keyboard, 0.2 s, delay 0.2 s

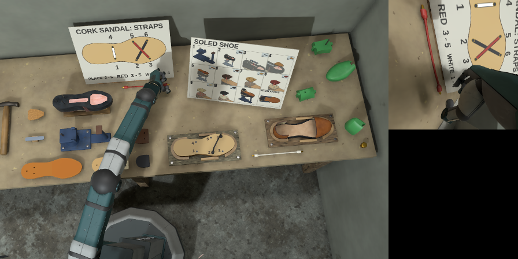R -117 1439 636, 55 82 19, -32 0 95, 23, tips 16 21 106, 16 73 108, 6 43 74. Base. Camera 1482, 0 96 28, 100 0 0

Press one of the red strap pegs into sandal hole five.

> f22 x3 thumb 0 1 0 index 0 -1 0 middle 0 0 1
